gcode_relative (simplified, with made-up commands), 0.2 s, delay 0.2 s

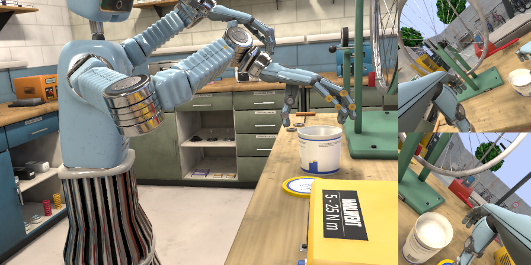R 592 -321 146, 5 -4 -100, 96 -26 6, 102, tips 16 29 126, 25 148 127, 6 147 129, -12 169 119, -28 152 106. L 493 -48 299, 0 0 -100, -100 0 0, 108, tips 16 -23 126, 25 -155 127, 6 -155 127, -11 -156 122, -28 -156 103. Camera 321 -1152 331, 1 97 -23, 100 -3 -9

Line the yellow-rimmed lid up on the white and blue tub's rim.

T1 G91 G1 X-15.6 Y-21.8 Z-10.8 A-0.5 B1.0 C1.4 S101.6
T2 G91 G1 X0.0 Y0.3 Z0.0
